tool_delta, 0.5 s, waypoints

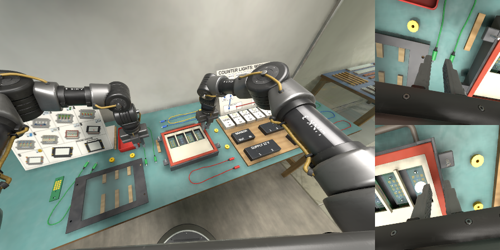R 102 586 518, 0 100 0, 94 0 34, 21. L -230 557 373, 0 100 0, 94 0 35, 20. Base. Camera 1532, 0 74 67, 100 0 0

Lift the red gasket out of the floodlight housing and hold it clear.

R499499520500500500500 L500500500 B500500500
